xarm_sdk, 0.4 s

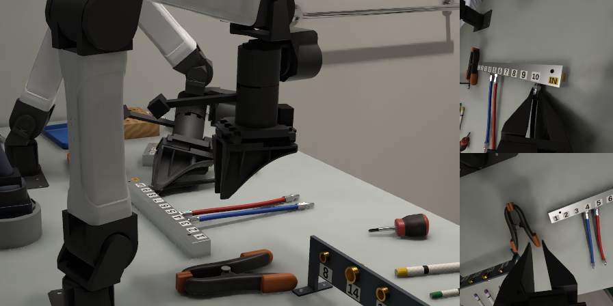R 266 -210 919, -2 0 -100, 7 100 0, 21. L 262 96 819, -33 -61 -72, -3 77 -64, 11. Camera -97 -1124 1278, 36 88 -30, 93 -37 2
right.set_servo_cartesian([266.4, -209.5, 919.4, -180.0, -1.1, 175.7])
right.set_gripper_position(237)
left.set_servo_cartesian([262.4, 95.5, 818.9, -138.2, -16.1, 168.6])
left.set_gripper_position(127)

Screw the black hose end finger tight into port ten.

right.set_servo_cartesian([266.3, -209.4, 919.3, -179.9, -1.2, 175.8])
right.set_gripper_position(238)
left.set_servo_cartesian([264.6, 97.0, 820.4, -150.0, -19.7, 175.0])
left.set_gripper_position(297)
